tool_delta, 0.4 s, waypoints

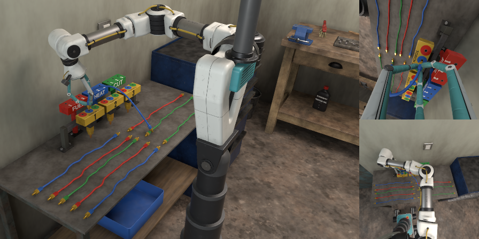R -315 738 1266, 23 95 20, -74 4 67, 8, tips 0 -8 198, 11 7 197, -7 7 199. Base. Camera 929, 4 53 85, 100 -8 0

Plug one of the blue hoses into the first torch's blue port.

R505501515500499500519t500521491i472486487m530478482 B500500500
